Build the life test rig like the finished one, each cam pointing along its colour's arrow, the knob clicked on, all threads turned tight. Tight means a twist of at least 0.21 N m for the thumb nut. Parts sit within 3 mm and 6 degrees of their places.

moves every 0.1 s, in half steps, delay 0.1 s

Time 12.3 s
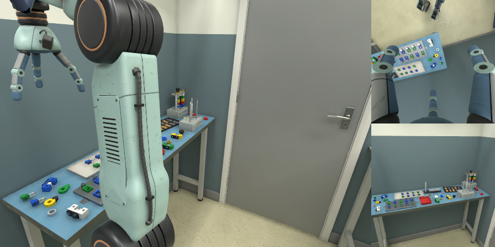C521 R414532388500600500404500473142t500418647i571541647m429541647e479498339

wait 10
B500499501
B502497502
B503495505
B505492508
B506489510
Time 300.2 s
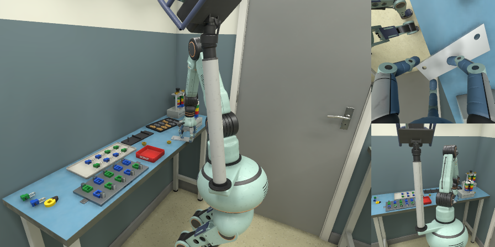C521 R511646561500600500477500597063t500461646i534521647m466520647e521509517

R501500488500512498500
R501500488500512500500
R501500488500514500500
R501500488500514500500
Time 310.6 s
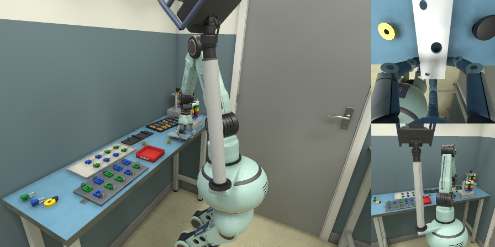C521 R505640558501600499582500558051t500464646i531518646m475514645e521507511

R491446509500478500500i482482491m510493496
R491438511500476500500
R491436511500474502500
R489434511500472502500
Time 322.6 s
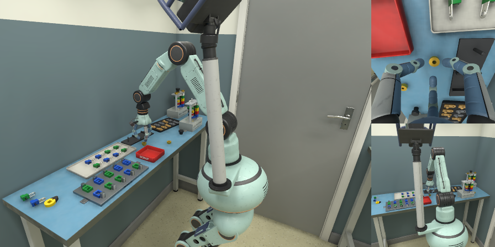C521 R444637538500600500454500589043t500471647i526515646m474515646e499515506

R498526500
R498536502t500504500i497498500m503499500
R498534500t500512500i490494500m510494500
R498524500t500512500i490494500
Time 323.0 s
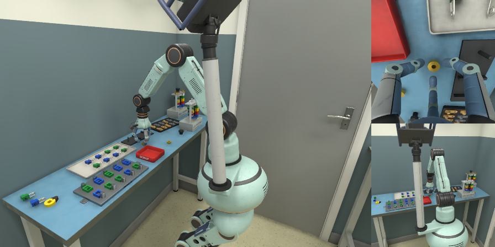C521 R444644538500600500454500589037t500475647i523513647m477514647e495518508

R500512500t500506500i490494500m510494500
Rt500505500i495497500m500500499
Rt500503498i497499498m503498498
Rt500510495i490495494m511494494
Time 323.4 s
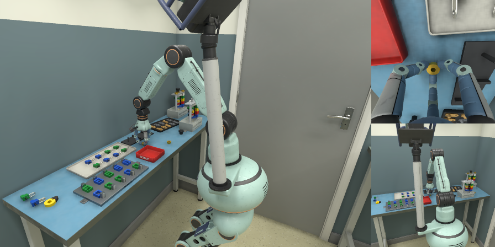C521 R444645538500600500454500589024t500482647i517510647m481511647e494519509

Rt500512494i486492492m517490492
hold
hold
R500490500i486493493m516491492
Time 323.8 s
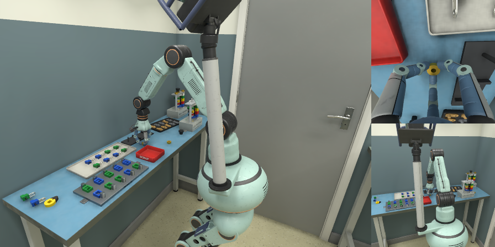C521 R444645538500600500454500589021t500483646i516509646m482510646e494519509

R500476502t500511495
R513456517t500512495i485493492m517490491
R533440536
R552430556i484493492
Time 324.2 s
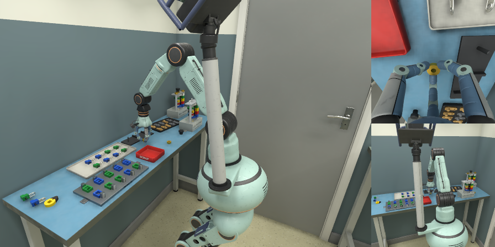C521 R447637542500600500454500589021t500484646i516509646m482510646e500515507

R568424575t500513494i483492491m518489490
R574426583t500514493i481491490m520488488
R579426588t500515492i481491489m521487487
R579430588
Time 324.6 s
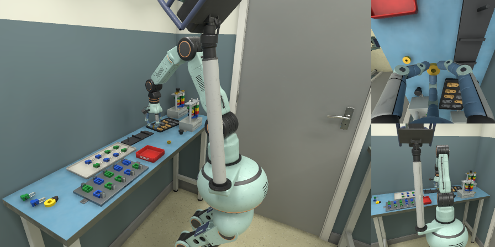C521 R462620559499600500454500589020t500484646i515509646m482510646e512509508

R581428590
R581430590
R579432590502502498500
R581434592
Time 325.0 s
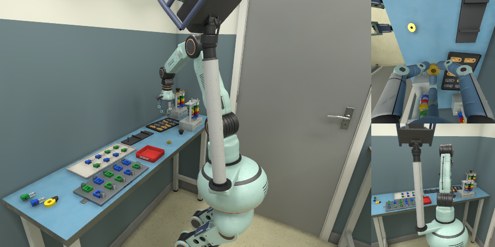C521 R480605578499600500454500589020t500484646i515509646m482510646e519507510

R581434592
R581434592
R581434592
R581436590
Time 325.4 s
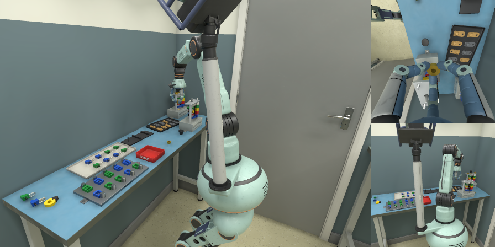C521 R497591598499600500454500589020t500484646i515509646m482510646e523509518

R581438588500502498500
R570450579
R557464566
R539486545
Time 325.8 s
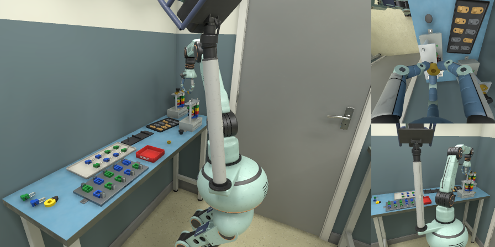C521 R513579615500600500455500589020t500484646i515509646m482510646e527514530

R520512523
R507522508
R502520502
R500514500
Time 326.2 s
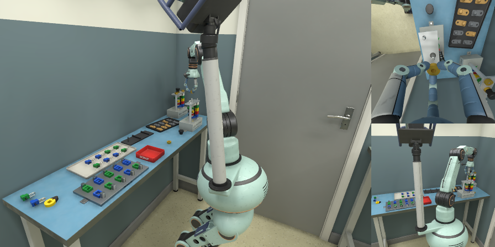C521 R515582618500600500455500589020t500484646i515509646m482510646e528516533

R498508498
hold
R500500500
hold
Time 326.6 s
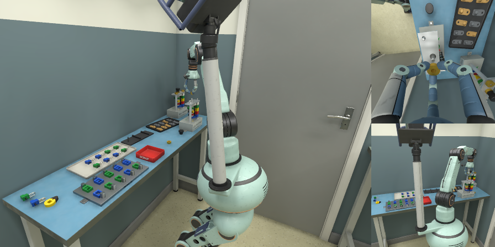C521 R515583618500600500455500589020t500484646i515509646m482510646e528516533

hold
R500508500t499514493i481492490
R500516498
R500522496
R500524496500498502500
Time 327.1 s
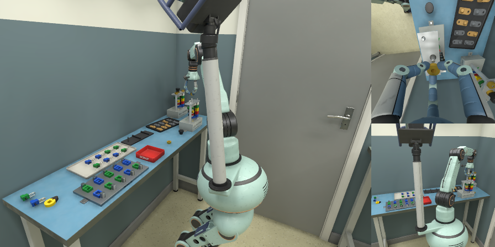C521 R515586618500600500455500589020t500484646i515509646m482510646e528516532

R500524498
R500524500
R500524500
R500524500
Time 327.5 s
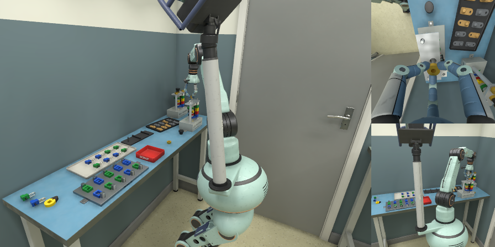C521 R515592618499600500454500589020t500484646i515509646m482510646e528516533

R500520500t499514493m522489487
R500518500500502500500
R500514500500510500500
R500512502500520500500
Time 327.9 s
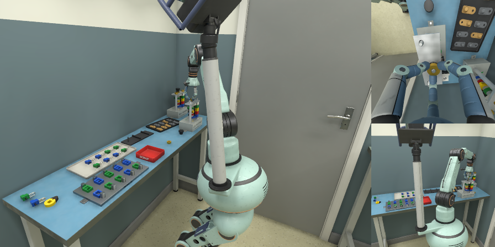C521 R515596618499600500457500590020t500484646i515509646m482510646e527517533

R498508500500530500500
R496504500500538500500
R498502498500540500500
R500504496500540500500
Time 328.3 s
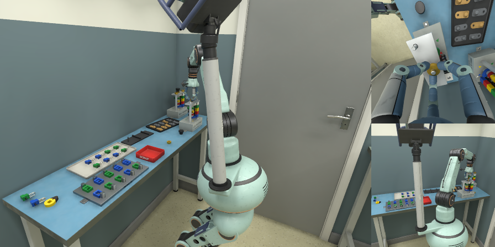C521 R515597618500600500482500598020t500484646i515509646m482510646e527517534

R500504498500540500500
R500504500500542500500t499513493
R500504502500550500500t499513494m522487487
R500504502500560500500t499513494
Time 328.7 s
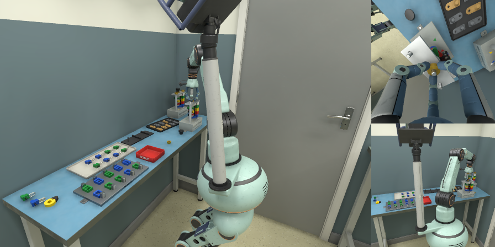C521 R515598618500600500515500599020t500484646i515510646m482511646e527517534

R500502502498572500500t499513494
R500502500498572500500t499513493
R500502500500546500500t499513493
R500502500500518500500t499513493i480494489
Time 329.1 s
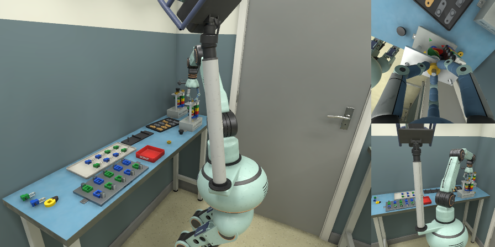C521 R515598618500600500557500582020t500484646i517507646m484512646e527517534

hold
Rt499513494i479496490m519484487
Rt499510495i485495493m515488491
R500500500t500503499i495498498m506496498
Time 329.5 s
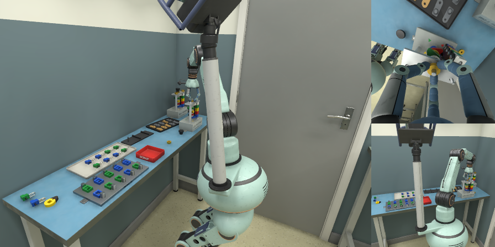C521 R515598618500600500559500581020t500484646i516508646m483511646e527517534

Rt500499500i502500500m500502500
R500498500t500497500i503501500m498503500
R500496500t500495500i504502500m497503500
R500496500t500491500i506504500m494503500
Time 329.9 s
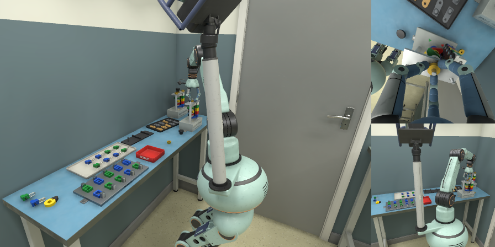C521 R515597618500600500559500581026t500481646i519509646m481514646e527517534

R500494500t500493500i504503500m495501500
R500486500m498499500
R502474500500498500500t500496500i503503500m497500500
R512456503500486500500
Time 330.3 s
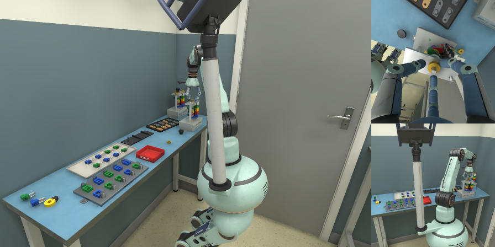C521 R515594618500600500558500581037t500474646i523512646m477514646e527517534

R527444506500470500500
R543440509500448500500
R553448514500430500500t500499500
R558468528500422500500
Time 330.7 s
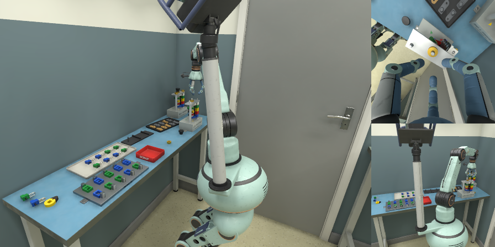C521 R523582620500600500526500597042t500471646i525514646m475515646e531516534

R559490540500418500500
R548520547500420500500
R538540551500418500500
R530552552500418498500
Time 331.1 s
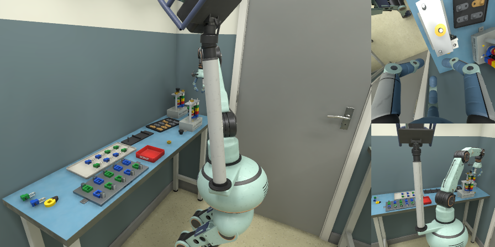C521 R534585629499600499466500594043t500471646i525514646m475515646e536523543

R526556550502420498500
R524558548502420500500
R524558548500420500500
R526558550500418500500
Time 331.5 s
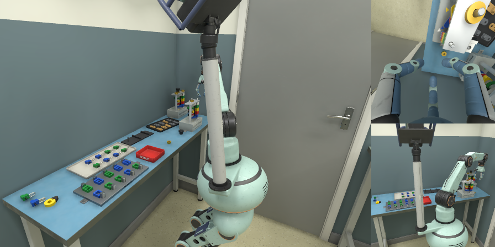C521 R539597640500600499419500558043t500471646i525515646m475515646e539534554

R524560550502418500500
R518562547502418500500
R505564542502420500500
R491568535500418500500
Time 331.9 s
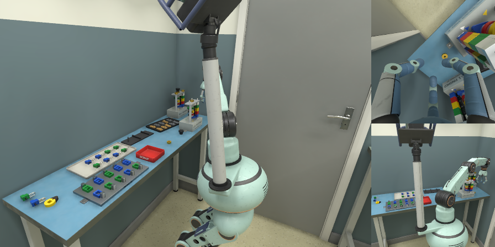C521 R543610650500600500400500502043t500471646i525514646m475515646e542549564

R476568526500418500500
R463566513502420500500
R454562503502420500500
R450556496502422500500
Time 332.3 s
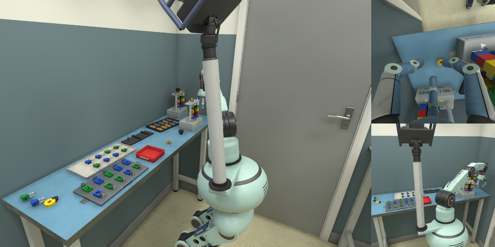C521 R536624654500600500417500445043t500470646i525515646m475515646e538558567

R448554496500426500500
R458544497500450500500
R472534498500476500500
R486522497
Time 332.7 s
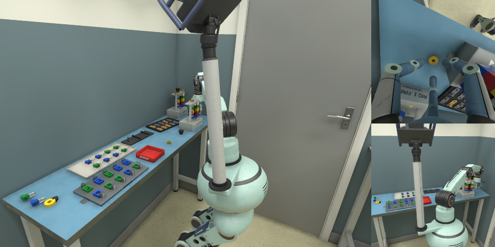C521 R527634653500600500444500417043t500470646i525515646m475515646e533560567

R494516498
R498510500
R500506500
R500504500
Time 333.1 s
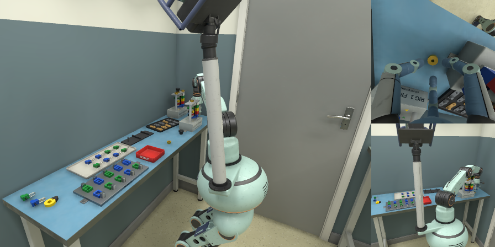C521 R526637653500600500444500417043t500470646i525515646m475515646e533561568

hold
R500500500
hold
R500500500
R502508500
R502518500
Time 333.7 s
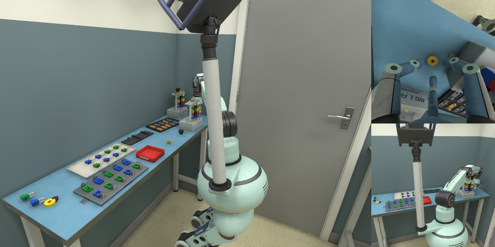C521 R526637653500600500444500417043t500470646i525515646m475515646e533561568

R504530502
R504536502t500505500i496497500m505497500
R502532500t500511500i490494500m510494500
R500522500t500511500m510494500
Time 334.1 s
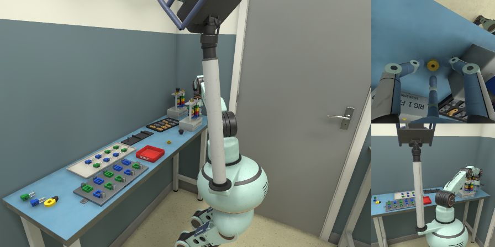C521 R527644653500600500444500417039t500473646i524514646m476514647e533564569

R500512500t500501500i498499500m502499500
Rt500505497i493496496m508495496
Rt500510495i487493493m513492492
Rt500514494i483491491m517490490
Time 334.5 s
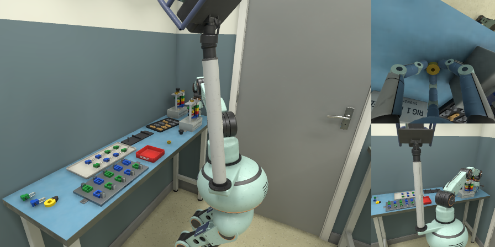C521 R527646653500600500444500417024t500480645i517510645m483510646e533564569

hold
Ri485491492
R500496500
R500486500
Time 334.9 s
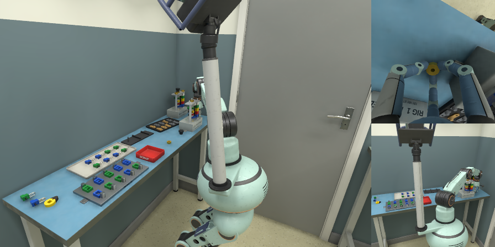C521 R527646653500600500444500417021t500481645i515510645m484509645e533564569

R500474500t500509497i490493495m511493495
R500450500500496500500
R500426498500492500500t500509496
R500410494500490500500
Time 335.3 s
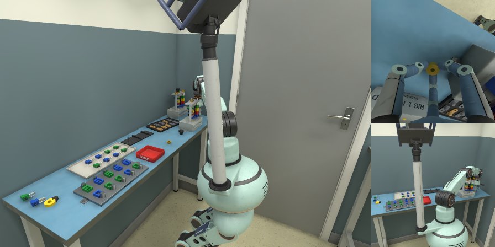C521 R527638653500600500446500416022t500480646i516509645m484509645e533560567

R497404492500490500500t500511495i488491493m514493493
R497400488500488500500t500513494i486490492m516491491
R497400482500488500500t500514493i484489490m517490490
R494402476500488500500
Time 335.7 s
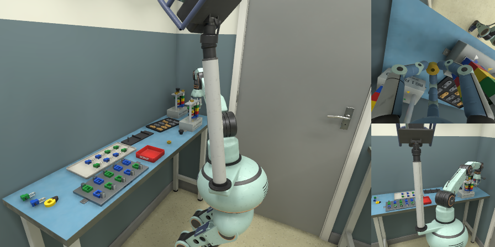C521 R526617651500600500453500412021t500481646i516509645m485509645e533551563

R492404469500488500500
R489412459498490500500
R486416447498490500500
R481428435500488500500
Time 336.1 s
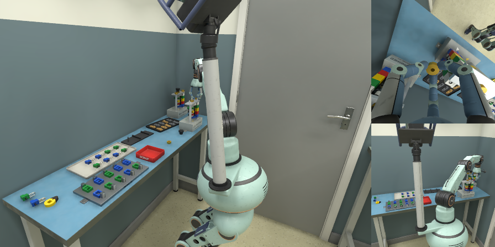C521 R524597643500600500460500408021t500481645i516509645m485509645e532537555

R478440423500488500500
R476454414498488500500
R475466410498488500500
R473474408500488500500
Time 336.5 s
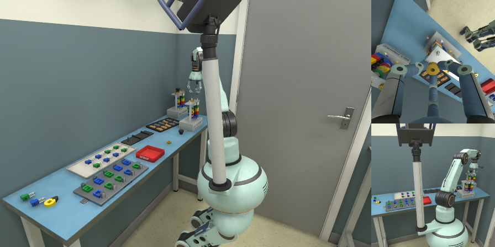C521 R520585626500600500469500405021t500481645i516509645m485509645e529519537

R475478408500488500500
R476484414498490500500
R481494431498492500500
R487512459498494500500
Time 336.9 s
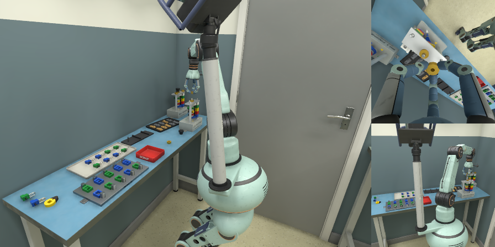C521 R514581607500600501476501403021t500481645i516509645m485509645e528509520

R495526484498496500500
R500526498t500512494i488491493m513491493
R500518502t500510496i491492495m510493495
R500510500
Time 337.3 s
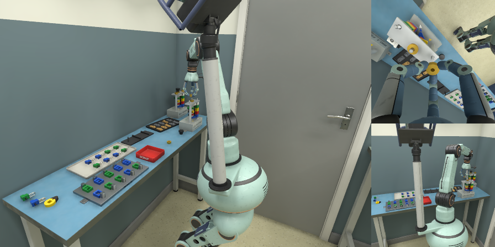C521 R513586603499600500479500402021t500481645i516509645m485509645e528508519

R500506500
Ri490493495
hold
hold
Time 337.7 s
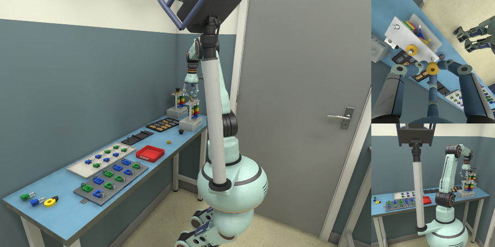C521 R513587603499600500479500402022t500480646i516509645m485509645e528508520

R500502500
R500508500
R500510500500498498500
R500512500
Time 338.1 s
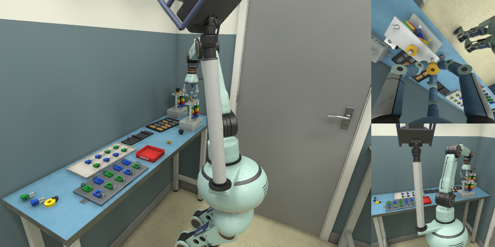C521 R513588604500600500479500402022t500480646i516509645m485509645e528509520

R498512500
R498510500
R498510500502500500500
R500510500
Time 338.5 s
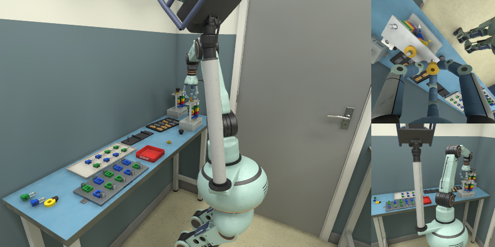C521 R513590604500600500480500402022t500480646i516509645m485509645e527509520

R500510500
R500512500t500510495m509492495
R500512500
R500510500
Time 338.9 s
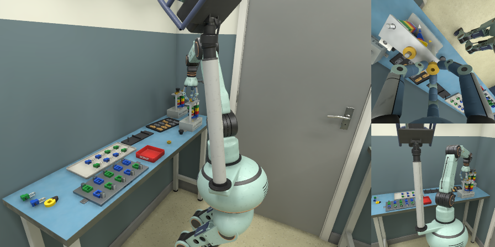C521 R513593604500600501480501402022t500480646i516509645m484509645e527509521

R500510500
R500508500
R500504500
Rt500511495i489492494m511493494
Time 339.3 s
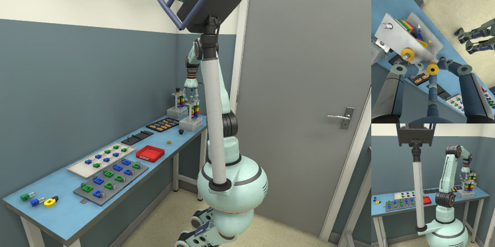C521 R513595604500600501480501402022t500480646i516509645m484509645e527509521

Rt500512495
Ri488492494m512492494
R500502500t500512494i488491493
R500504500
R500506500
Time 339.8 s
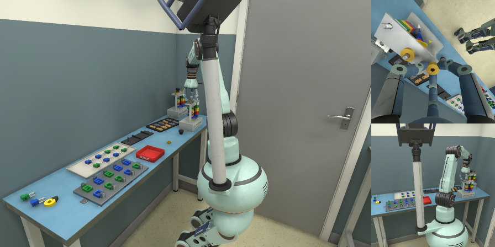C521 R513595604500600501480501402021t500480645i516509645m484509646e527509521

R500506500
R500504500
hold
Rt500513494i487491493m513491493
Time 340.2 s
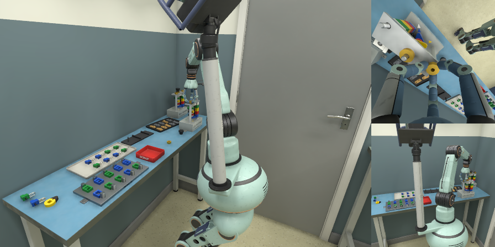C521 R513596604500600501480501402021t500481645i516509645m484509646e527509521

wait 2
R500500500500550500500t500512494i489491493m512492493
R500500500500598500500
R502500500500614500500t500512495i489491494
R502500500502616500500t500513494i488491493m513491493
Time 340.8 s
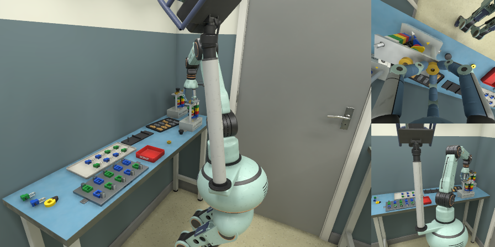C521 R513596604501600500431501428021t500481645i516509645m484509646e527510522

R502500500502618500500
R502500500500618502500t500512494m512491493
R502500500500618502500
R502500498500618500500
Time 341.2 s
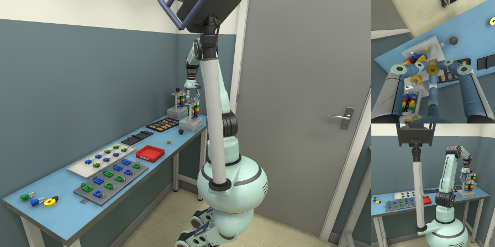C521 R513596604501600501400500508021t500481645i516509645m484510646e527510522

R502500498500616500500
R502500498502618500500
R502500498502618500500
R500500498502620502500
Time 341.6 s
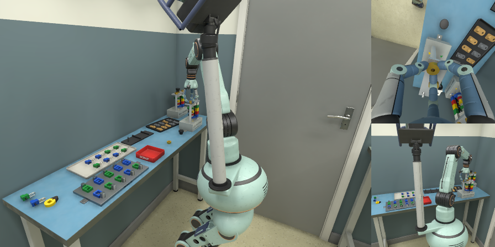C521 R513596604501600501442500581021t500481645i516509645m484510646e527510522

R500500498500616502500
R500500498500618502500
R500500498500616500500
R500500498502618500500
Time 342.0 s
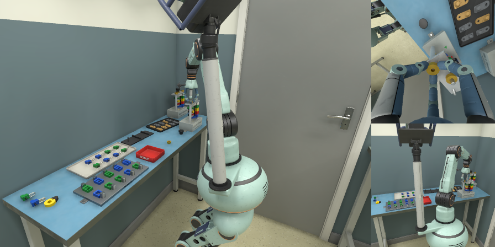C521 R513596604501600500525500597021t500481645i516509645m484510646e527510522

R498500498502618502500
R498500498502618502500
R498500498500616500500
R498500498500616500500
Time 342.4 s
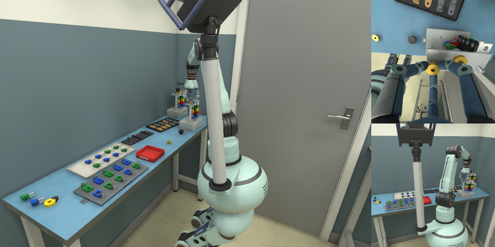C521 R513597604501600500590499543021t500481645i516509645m484510646e527510522

R498500500502618502500
R498498500502618502500
R498498500502618500500
R500500500502616500500t500508496i490494495m509492495
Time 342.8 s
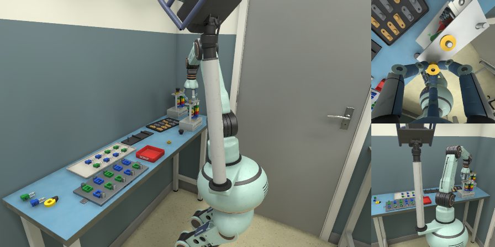C521 R513597604501600500591499459021t500481645i516509645m484510646e527510522

R500500500502618500500t500503499i497498499m503497499
R500500500502612502500t500499500i501501500m499501500
R500500500500568502500t500497500i503502500m497502500
R500500500500526500500t500495500i504502500m496502500
